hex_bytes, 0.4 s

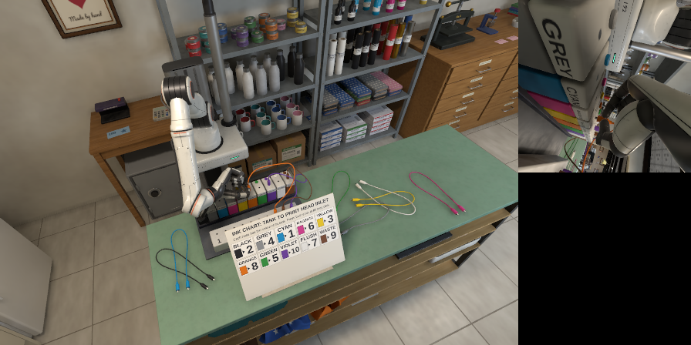R -109 977 834, 89 42 17, -18 -3 98, 0, tips 23 53 155, 26 78 158, 9 64 89, -15 62 79, -32 60 72. Base. Camera 1960, -5 73 69, 100 7 0

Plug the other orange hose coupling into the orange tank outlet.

8177FC80E800800800FF9800800800800800800800800800800800800800800800800800800
